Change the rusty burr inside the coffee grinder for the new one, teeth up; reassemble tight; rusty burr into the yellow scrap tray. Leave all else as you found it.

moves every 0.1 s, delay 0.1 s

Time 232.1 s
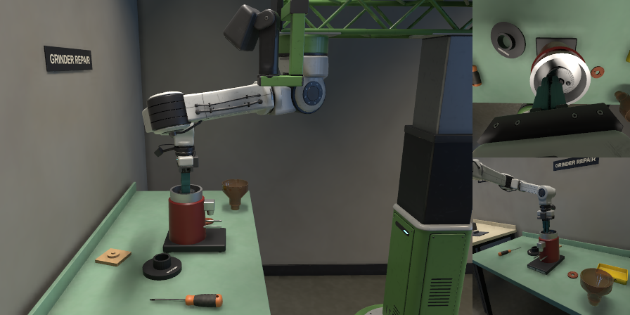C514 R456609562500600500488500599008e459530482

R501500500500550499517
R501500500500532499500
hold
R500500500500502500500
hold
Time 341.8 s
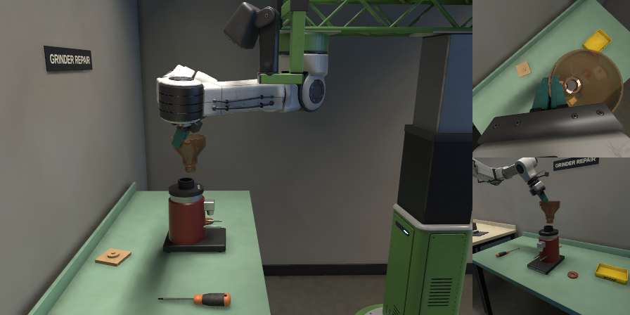C514 R449568561456585531551495586008e470520459

R497509492
R499506497
hold
hold
R501499501
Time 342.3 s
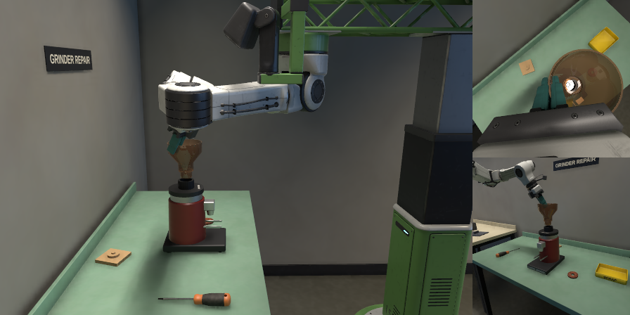C514 R447571555456585530549495587008e474523455

hold
R500502501501500501500
R500504500
R500505500500500501500
R500505500
R500505500
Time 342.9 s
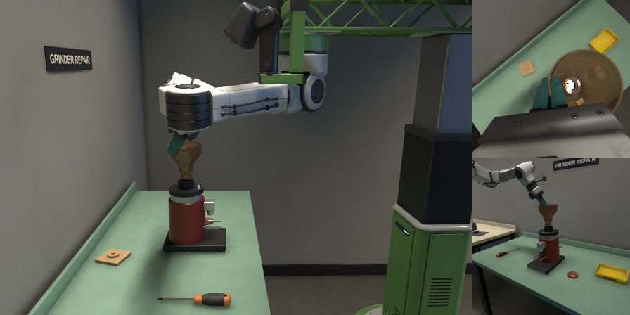C514 R447573555455584530549495587008e474524455

R501504500
hold
hold
hold
R500503500
R500508500
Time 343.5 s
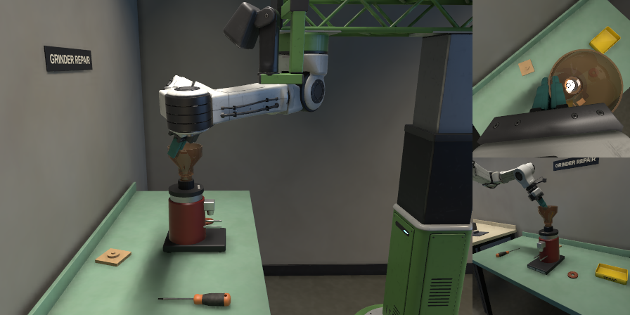C514 R447575555455584530549496587008e474525455

R500509500
R500508500
R501507500
R500505500
R500502500
